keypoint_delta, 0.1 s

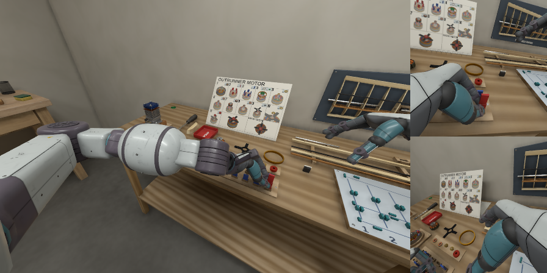R 414 260 367, -66 74 15, 24 1 97, 119, tips 21 -14 152, 30 130 154, 6 130 155. L 209 404 344, 62 75 -23, -33 -2 -94, 0, tips 22 -49 152, 25 -69 154, 9 -54 84. Base. Head 29 32. Camera 436, 0 54 84, 100 0 0

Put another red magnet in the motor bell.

R500500500t500500500i500500500m500500500 L499474498501500500503500509t502490497i501509497m500500497 B500500500 E500500
